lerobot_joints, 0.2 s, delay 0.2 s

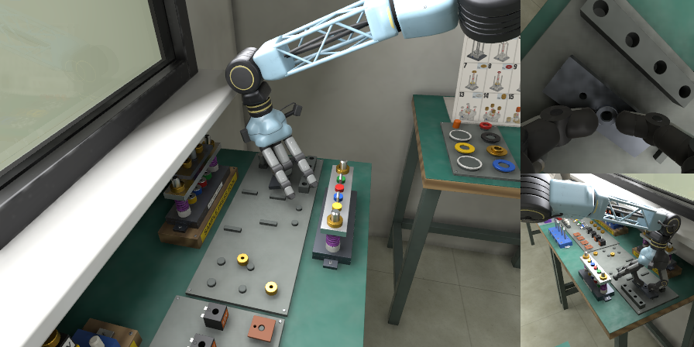R joints 23 84 45 42 -51 81 -130, 903 -160 19, -23 -5 -97, -73 67 14, 15, tips 0 -21 158, 30 124 157, 0 18 160, -30 125 157. Torso joints 568. Camera 611 511 561, 37 -71 -60, -90 -42 -7
{"j1.pos": 23.4, "j2.pos": 83.9, "j3.pos": 45.1, "j4.pos": 42.0, "j5.pos": -51.1, "j6.pos": 80.6, "j7.pos": -130.2, "grip.pos": 10, "thumb_x.pos": 0.0, "thumb_y.pos": -20.7, "thumb_z.pos": 157.7, "index_x.pos": 30.3, "index_y.pos": 124.3, "index_z.pos": 157.3, "middle_x.pos": 0.0, "middle_y.pos": 18.0, "middle_z.pos": 159.8, "ring_x.pos": -30.3, "ring_y.pos": 124.6, "ring_z.pos": 156.9, "t1.pos": 568.2}

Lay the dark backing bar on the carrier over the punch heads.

{"j1.pos": 23.3, "j2.pos": 84.2, "j3.pos": 45.0, "j4.pos": 41.9, "j5.pos": -51.1, "j6.pos": 80.4, "j7.pos": -130.2, "grip.pos": 0, "thumb_x.pos": 0.0, "thumb_y.pos": -13.2, "thumb_z.pos": 153.1, "index_x.pos": 30.3, "index_y.pos": 119.6, "index_z.pos": 161.5, "middle_x.pos": 0.0, "middle_y.pos": 4.0, "middle_z.pos": 152.2, "ring_x.pos": -30.3, "ring_y.pos": 119.6, "ring_z.pos": 161.4, "t1.pos": 568.1}
